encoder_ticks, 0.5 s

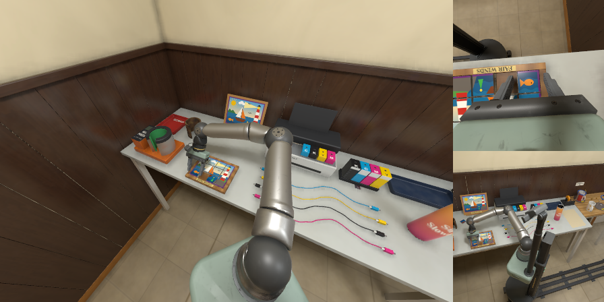R joints 42 75 77 93 -46 75 -92, 529 101 33, -33 36 -87, 73 68 1, 63. Torso joints 524. Base. Head -21 45. Camera 8 121 677, 66 -25 -71, -36 -93 0
2523,2905,2925,3111,1529,2907,997,63,524,0,0,2048,1809,2562

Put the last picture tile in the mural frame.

2580,2857,2928,3071,1571,2815,1207,63,524,0,0,2048,1809,2562
